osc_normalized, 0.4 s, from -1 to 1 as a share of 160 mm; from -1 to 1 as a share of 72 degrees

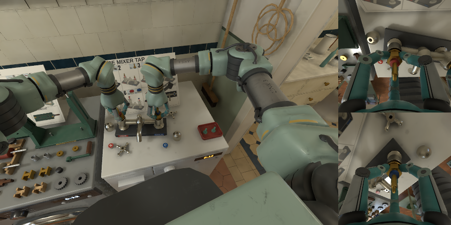R 524 -147 970, 0 0 -100, -100 4 0, 25, tips 0 -21 146, 17 10 146, -17 9 146. L 585 23 970, 0 0 -100, 35 -94 0, 24, tips 0 20 146, 18 -10 146, -18 -9 147. Base. Head -22 49. Camera 101 -30 1481, 61 -25 -75, -38 -93 0

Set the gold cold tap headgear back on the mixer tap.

[0.004, 0.003, -0.001, 0.004, -0.002, -0.705, 0.86, 0.000, 0.000, 0.000, 0.000, 0.000, 0.000, 0.000, 0.000, 0.000, -0.002, -0.004, -0.002, -0.002, -0.006, -0.707, 0.87, 0.000, 0.000, 0.000, 0.000, 0.000, 0.000, 0.000, 0.000, 0.000, 0.000, 0.000, 0.000, 0.000, 0.000]
